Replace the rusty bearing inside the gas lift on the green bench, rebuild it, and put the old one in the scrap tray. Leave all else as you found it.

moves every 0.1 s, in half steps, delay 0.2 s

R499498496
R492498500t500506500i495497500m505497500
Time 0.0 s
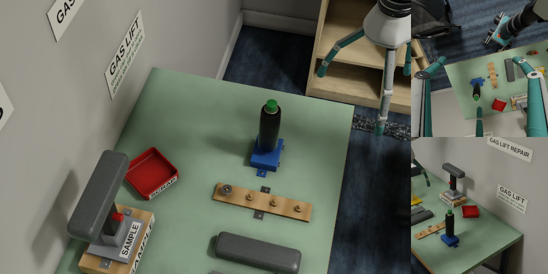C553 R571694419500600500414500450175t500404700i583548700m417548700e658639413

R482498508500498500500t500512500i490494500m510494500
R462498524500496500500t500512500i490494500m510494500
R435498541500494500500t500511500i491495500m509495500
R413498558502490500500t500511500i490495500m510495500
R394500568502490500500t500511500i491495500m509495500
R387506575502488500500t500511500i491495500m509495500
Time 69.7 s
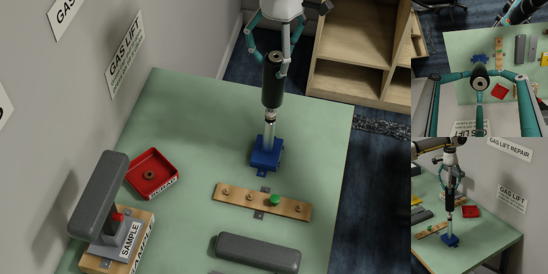C553 R530706448500600500422500437044t500473698i525514699m475515699e615646423

R499590496
R501594496
R501596496
R500596498
R499592496i480491494m520490494e502534519
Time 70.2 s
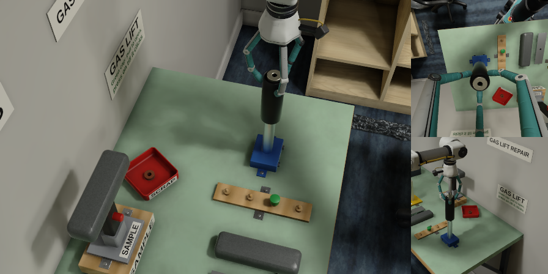C553 R530723448500600500422500437044t500473699i525514699m475515699e617653428

R499574496
R499552496
R501530496
hold
hold
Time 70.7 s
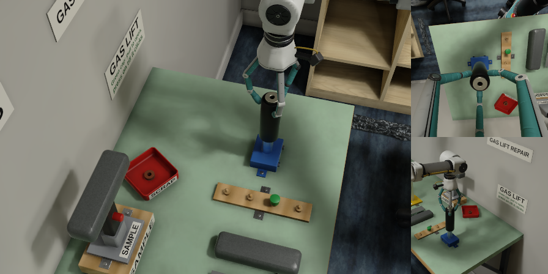C553 R530739448500600500422500437044t500473698i525514699m475515699e617658431

R499496496
hold
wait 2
R501502496
R501510496
R501520496
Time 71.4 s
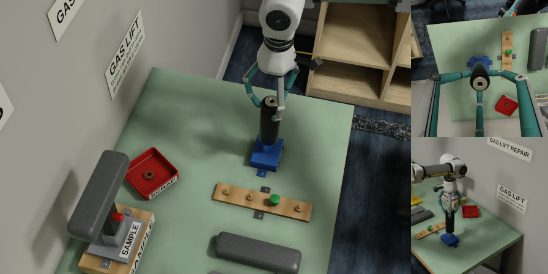C553 R530740448500600500422500437044t500473698i525514699m475515699e617658431

R501524496
R501526496
R501524496
R499516496
hold
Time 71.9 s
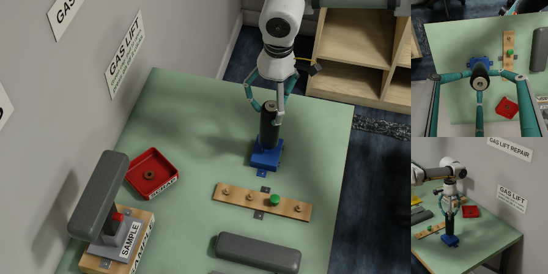C553 R530746448500600500422500437044t500473698i525515699m475515699e617661432

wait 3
R498498498t500509498i485494496m515493496
Rt500503500i495498499m505498499
Rt500499500i501500500m499500500
Rt500499500i501501500m499501500
Rt500498500i501501500m499501500
Rt500498500i501501500m498501500
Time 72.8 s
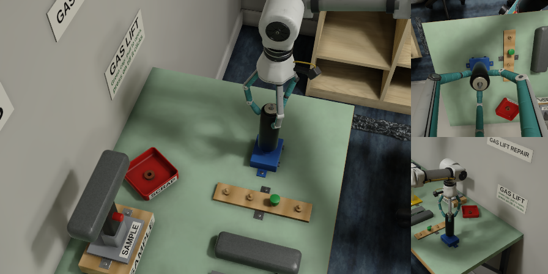C553 R530747448500600500422500437048t500471699i527516700m473516700e617661432

Rt500494500i505503500m496502500
Rt500494500i505503500m495502500
Rt500495500
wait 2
Rt500499501
hold
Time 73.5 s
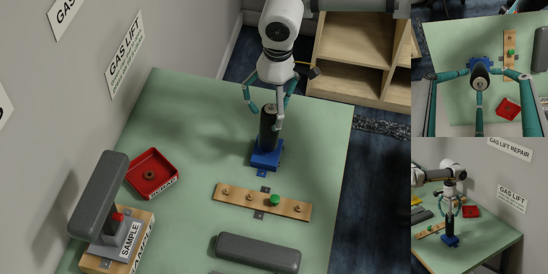C553 R530747448500600500422500437061t500462700i532519700m468518700e617661432

hold
R501484496
R501468496
R501434496
R500410490t500503500i498498500m503499500
R501412457t500509500i493496500m508496500
R502434416t500512500i490494500m511494500
R504468380t500505499i494497499m506497499e515462481
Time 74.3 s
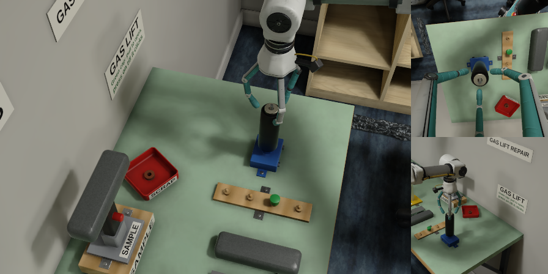C553 R530737447500600500422500437058t500464700i531518700m469518700e618657430

R506496362t500502500i499500500m501499500e514470485
R507530360t500502500i499499500m501499500e505480489
R507558368t500508498i492495498m508495498
R504588390t500502500i499499500m501499500
R505610415t500503500i497498500m503498500
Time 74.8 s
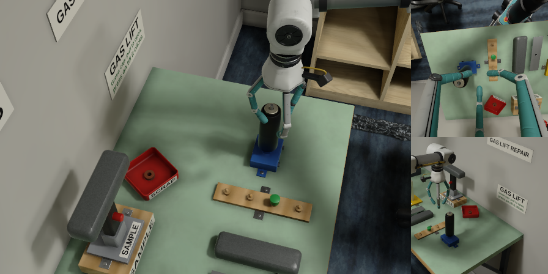C553 R531734425500600501422501437039t500475700i523513699m478513699e619650427

R503628443t500497501i502502501m497502501
R502636464i501501501
R500636480
R500628490
R501602494e478546518
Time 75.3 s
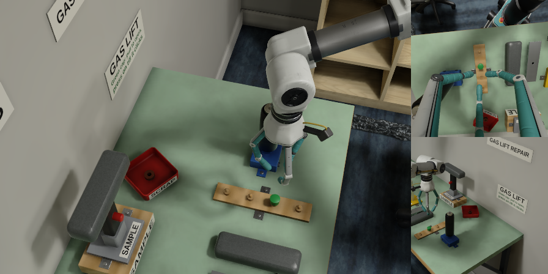C553 R532757411501600500422501438035t500476699i521512700m479512699e613658430

R500572498e481532510
R500540498
hold
hold
hold
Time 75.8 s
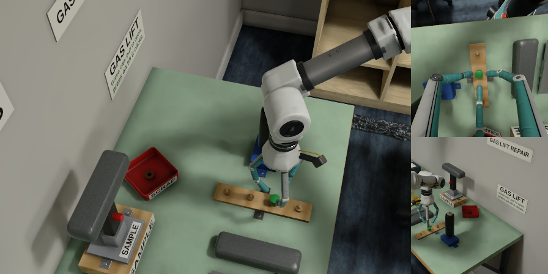C553 R532774410501600500422500437036t500475699i521512700m479512699e609664432

hold
R500506498
R500516498
R500528498
R500536498
R500536498
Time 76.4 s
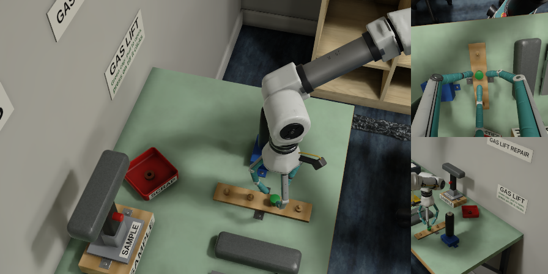C553 R532776410500600500422500437036t500475699i521512700m479512699e609665432

R498532498
R498520498
hold
hold
Rt500502500i497498500m502499500
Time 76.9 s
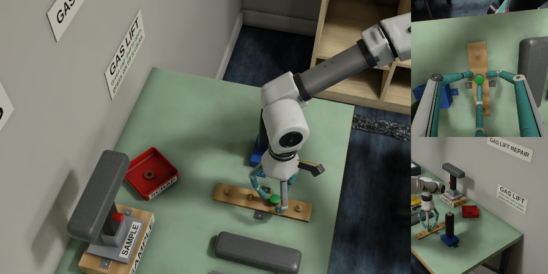C553 R532783410500600500422500437036t500475699i521512700m479512699e607668433

Rt500505500i495497500m504498500
Ri495497500
Rt500505500i495497500m504498500
R500498498t500505500i495497500m503498500
Rt500505500i495497500m503498500
